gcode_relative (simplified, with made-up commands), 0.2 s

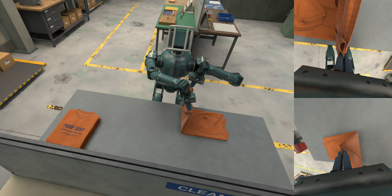R 537 135 1084, 0 39 -92, 0 -92 -39, 4. L 305 142 1086, -1 -26 -96, -1 -96 27, 4. Base. Camera 1331 -38 1906, -71 -11 -70, -19 98 3

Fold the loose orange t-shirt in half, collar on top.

T1 G91 G1 X0.0 Y0.0 Z0.0 A0.0 B0.0 C0.0 S0.1
T2 G91 G1 X0.0 Y0.0 Z0.0 A0.0 B0.0 C0.0 S0.0
